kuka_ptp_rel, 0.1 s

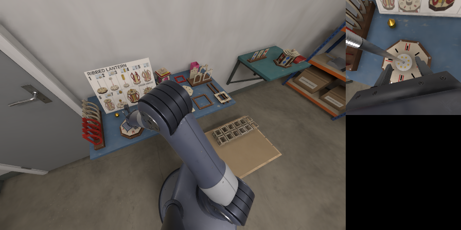R joints -71 51 85 1 12 0, 257 563 61, 18 51 -84, 94 -34 -1, 65. Torso joints 503. Base. Camera 7 180 716, 52 19 -83, 35 -94 0

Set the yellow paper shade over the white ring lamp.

PTP_REL {A1 0.07, A2 -3.36, A3 -0.17, A4 0.02, A5 4.81, A6 -0.08}
